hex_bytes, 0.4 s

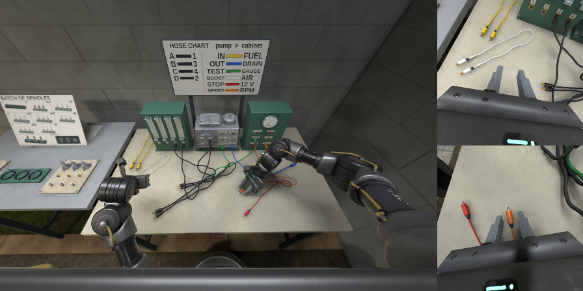R 124 697 328, -51 82 -27, -46 0 89, 31. L -342 578 323, -18 77 62, 98 8 18, 31. Base. Head 0 48. Camera 717, 0 74 67, 100 0 0

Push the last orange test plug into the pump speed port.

7EA7FF81C800800800FF8800800800800800800B71800800800800800
